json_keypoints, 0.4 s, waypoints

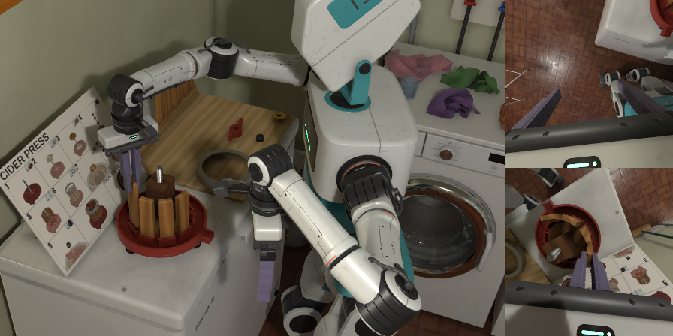R 554 9 198, 1 0 -100, 86 51 1, 11. L 270 340 259, 0 0 -100, 0 -100 0, 128. Base. Camera 377 1271 1243, -6 -78 -62, -100 5 5
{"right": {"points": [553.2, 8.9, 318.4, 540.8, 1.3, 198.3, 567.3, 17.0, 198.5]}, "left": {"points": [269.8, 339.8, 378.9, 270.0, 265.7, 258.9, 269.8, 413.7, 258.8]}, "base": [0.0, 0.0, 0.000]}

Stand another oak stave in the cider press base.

{"right": {"points": [552.4, 8.7, 295.4, 544.6, 3.8, 175.4, 561.8, 14.0, 175.5]}}
